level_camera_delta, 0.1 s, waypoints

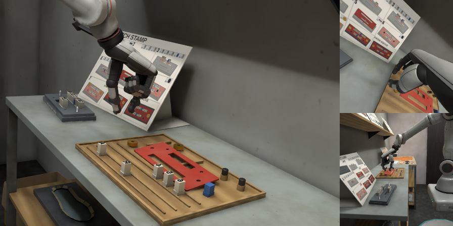R -85 288 1031, -1 100 -1, 79 2 61, 9, tips 29 44 177, 30 89 178, 7 58 91, -14 53 83, -30 53 77. Base. Camera 388, 3 27 96, 99 -12 0

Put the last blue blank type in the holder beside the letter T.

R574503402499501498501t501500500i500501500m500500500r500500500l501500501 B500501500
